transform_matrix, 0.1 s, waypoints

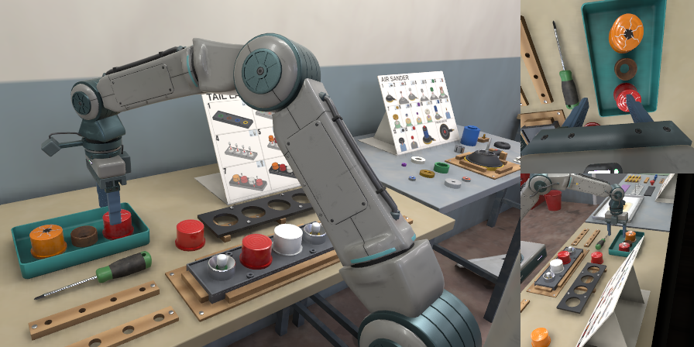R 620 211 952, 1 -1 -100, 100 -2 1, 69. Base. Camera -117 388 1351, 74 -55 -40, -57 -82 6
matrix: 0.020 1.000 0.012 0.620 1.000 -0.020 -0.005 0.211 -0.005 0.012 -1.000 0.952; gripper: 0.069
base: 0.000 0.000 0.000

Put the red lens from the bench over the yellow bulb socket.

matrix: 0.031 0.999 0.013 0.590 1.000 -0.031 -0.006 0.140 -0.006 0.013 -1.000 0.952
